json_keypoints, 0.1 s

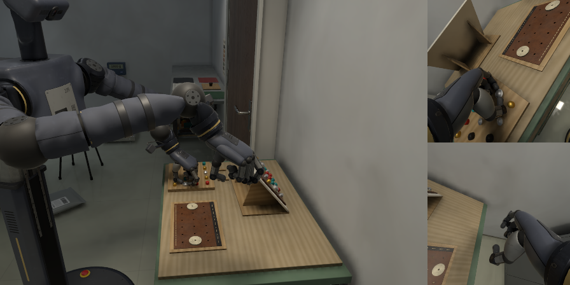R 701 -220 253, 0 0 -100, 100 0 0, 28, tips 16 17 107, 16 77 108, 6 43 74, -10 40 66, -21 39 59. L 474 128 22, 0 0 -100, -99 16 0, 10, tips 17 -28 107, 18 -62 109, 6 -44 74, -10 -40 66, -21 -39 59. Base. Camera 782 -857 625, -19 90 -39, 98 21 1
{"right": {"points": [701.6, -219.9, 373.3, 677.0, -220.2, 253.4, 725.1, -220.1, 253.2], "thumb": [15.9, 16.9, 106.8], "index": [16.0, 76.7, 107.8], "middle": [6.4, 43.3, 74.1], "ring": [-9.9, 39.9, 65.9], "little": [-21.1, 38.7, 59.2]}, "left": {"points": [474.2, 128.0, 142.0, 459.6, 130.8, 22.0, 489.0, 126.1, 22.0], "thumb": [17.4, -28.2, 106.7], "index": [17.7, -62.1, 108.6], "middle": [6.5, -43.8, 73.8], "ring": [-10.0, -39.9, 66.0], "little": [-21.0, -39.2, 59.2]}, "base": [0.0, 0.0, 0.000]}

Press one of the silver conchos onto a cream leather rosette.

{"right": {"points": [701.5, -219.8, 373.3, 676.8, -220.1, 253.4, 725.2, -219.9, 253.2], "thumb": [15.9, 16.6, 106.0], "index": [16.0, 77.0, 107.8], "middle": [6.4, 43.3, 74.2], "ring": [-9.9, 39.9, 66.1], "little": [-20.7, 39.0, 58.3]}, "left": {"points": [474.0, 128.0, 141.6, 464.2, 130.0, 21.6, 483.9, 126.8, 21.6], "thumb": [17.4, -34.5, 103.0], "index": [18.7, -56.0, 104.0], "middle": [6.4, -43.8, 71.4], "ring": [-10.0, -40.3, 63.6], "little": [-21.0, -39.2, 56.2]}}
